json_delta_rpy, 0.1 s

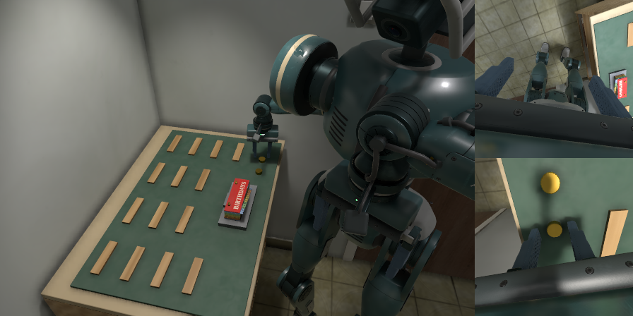R -94 -451 53, 0 0 -100, 65 -76 0, 40. L 339 98 438, 0 0 -100, 0 -100 0, 110. Base. Camera 678 199 862, -54 -55 -64, -70 71 -2

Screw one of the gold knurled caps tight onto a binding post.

{"right": {"position": {"x": -2.6, "y": -1.3, "z": -0.7}}}
